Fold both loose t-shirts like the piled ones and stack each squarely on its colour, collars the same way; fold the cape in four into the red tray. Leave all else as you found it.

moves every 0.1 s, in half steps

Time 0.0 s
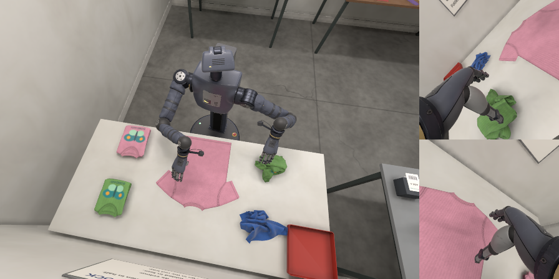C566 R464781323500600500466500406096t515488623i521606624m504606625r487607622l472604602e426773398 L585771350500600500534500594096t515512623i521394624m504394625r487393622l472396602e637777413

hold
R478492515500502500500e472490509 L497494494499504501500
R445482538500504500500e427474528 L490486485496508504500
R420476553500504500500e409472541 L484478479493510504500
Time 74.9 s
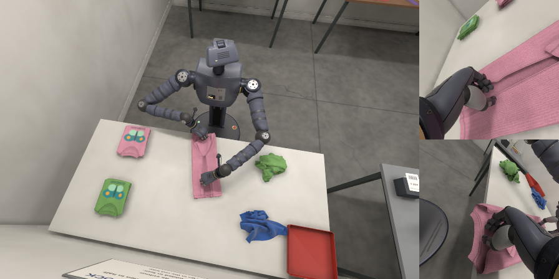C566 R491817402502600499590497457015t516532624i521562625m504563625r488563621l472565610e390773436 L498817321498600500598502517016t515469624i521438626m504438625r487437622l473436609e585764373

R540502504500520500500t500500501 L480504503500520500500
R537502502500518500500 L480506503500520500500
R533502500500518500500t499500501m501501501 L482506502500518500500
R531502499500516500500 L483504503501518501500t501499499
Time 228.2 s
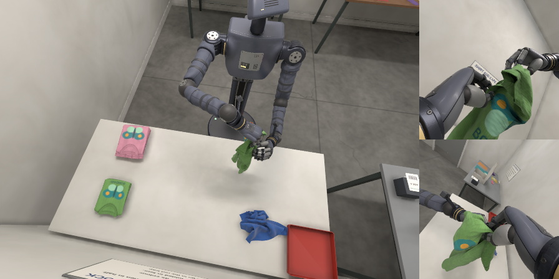C566 R554702342517598494593482467002t517537626i521555627m504553627r487547622l472549609e475690404 L558720335404482477471557577000t516456622i520441625m504442624r488445622l472442609e621763436

L511510497
L514512497
L514512497
L514514497
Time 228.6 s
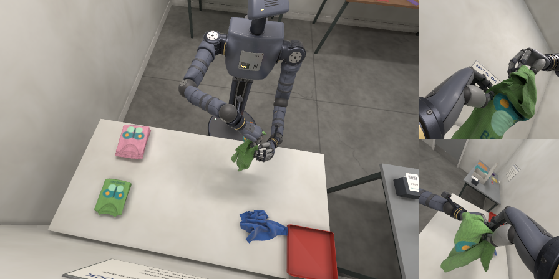C566 R554702342517598494593482467002t516536626i521554626m504553627r487547622l472549609e475690404 L561723334404482477471557577000t516456622i520441625m504442624r488445622l472442609e621763437

L514514497
L514514497
L514512497
L514512497
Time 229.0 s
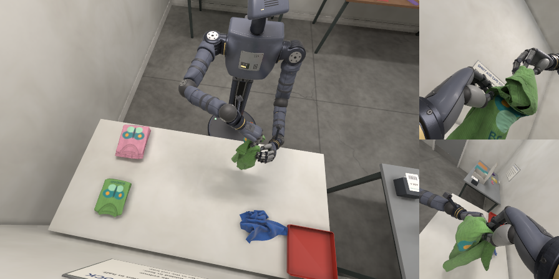C566 R554702342517598494593482467002t516536626i521554626m504553627r487547622l472549609e475690404 L564726333404482477471557577000t515456622i520441624m504442624r488445622l472442609e621763437

L511512497
L507508498
hold
hold
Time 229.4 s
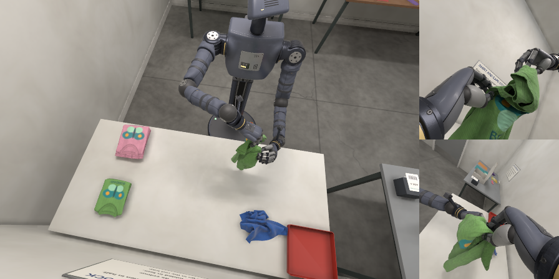C566 R554702342517598494593482467002t516536626i521554626m504553627r487547622l472549609e475690404 L565727333404482477471557577000t515456622i520441624m504442624r488445622l472442609e622763437

hold
hold
hold
hold
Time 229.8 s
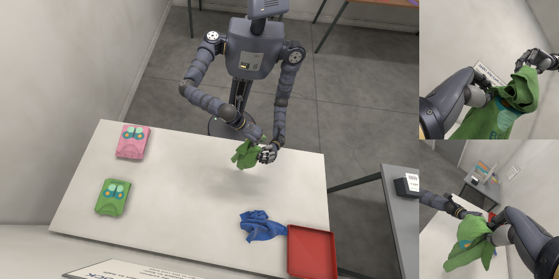C566 R554702342517598494593482467002t516536626i521554626m504553627r487547622l472549609e475690404 L565727333404482477471557577000t515456622i520441624m504442624r488445622l472442609e622763437

hold
hold
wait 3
R494498500500508500500 L506494500504502493500e538494492
R490498499500514500500 L510490498510506487500
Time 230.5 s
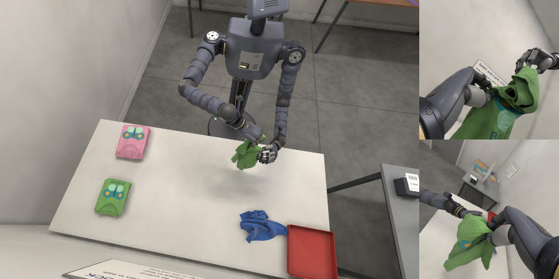C566 R553702341517598494591482464002t516536626i521554626m504553627r487547622l472549609e474690404 L566726332404486477473556578000t515456622i520441624m504442624r488445622l472442609e624763436

R490496499500516500500 L513488498512510484500
R490496499500516500500e482492508 L511488500512510484500
R487496499499516501500e482490508 L510486498511508483500
R486496498500516500500e480488509 L510486498511508483500
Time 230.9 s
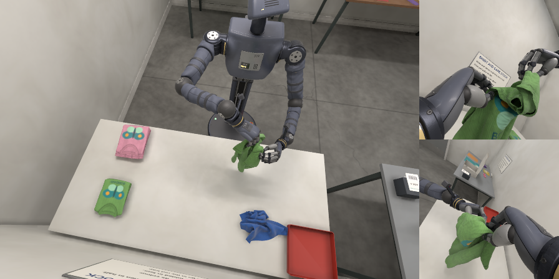C566 R551702341515598491587482453002t516536626i521554626m504553627r487547622l472549609e470688406 L568724332401499483485551585000t515456622i520441624m504442624r488445622l472442609e642756431

R487496499500516500500e486494506 L510488498512508481500
R487496499500516500500e485496508 L510488498512508481500
R487498499500516500500 L510486495512508484500
R487498499500516500500 L510486495512510484500
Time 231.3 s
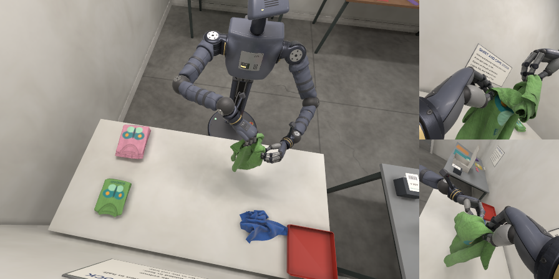C566 R548701341514598490580482443002t516536626i521554626m504553627r487547622l472549609e467687408 L570722332401513490497544590000t515456622i520441624m504442624r488445622l472442609e659743423

R486496498500516500500 L508488497511510483500
R486496498500516500500 L508486497511508483500
R487498499500516500500 L508486497512508481500
R487498499500518500500t500512497 L508486497512508481500
